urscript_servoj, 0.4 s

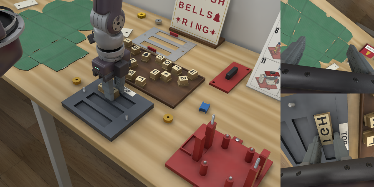R joints 22 48 42 97 3 -7 90, 320 -293 830, 0 -1 -100, 91 -41 0, 30. L joints 1 27 22 97 0 35 -1, 459 198 1052, 0 0 -100, 0 100 0, 94. Torso joints 832. Base. Camera -277 -563 1396, 71 23 -66, 30 -95 -1
servoj([0.3766, 0.8337, 0.7391, 1.6908, 0.0471, -0.1247, 1.5709]) # right
rq_move(174) # right
servoj([0.0246, 0.4651, 0.3763, 1.6856, -0.0013, 0.6149, -0.0236]) # left
rq_move(0) # left
set_torso([0.832])
set_base([0.000, 0.000, 0.0000])

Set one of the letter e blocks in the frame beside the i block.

servoj([0.3805, 0.7878, 0.7337, 1.7256, 0.0482, -0.1088, 1.5657]) # right
servoj([0.0248, 0.4643, 0.3766, 1.6865, -0.0012, 0.6143, -0.0238]) # left
set_base([0.000, 0.000, 0.0001])
